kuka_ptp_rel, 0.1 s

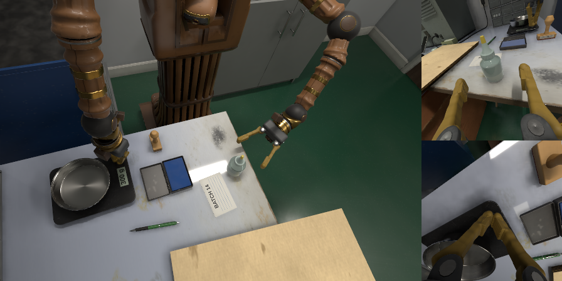R joints 125 13 -11 105 8 -17 19, 426 -362 39, 0 0 -100, 70 72 0, 0. L joints 82 32 51 82 57 -33 22, 537 46 54, 33 -91 -24, -94 -34 0, 100. Torso joints 356. Camera 758 -288 733, -39 28 -88, 35 93 14

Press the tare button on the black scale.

R: PTP_REL {A1 2.40, A2 -2.57, A3 0.06, A4 0.35, A5 1.58, A6 -2.49, A7 2.74}
R: GRIP(0.2)
L: PTP_REL {A1 -0.97, A2 -2.53, A3 0.58, A4 -2.60, A5 0.41, A6 0.26, A7 0.48}
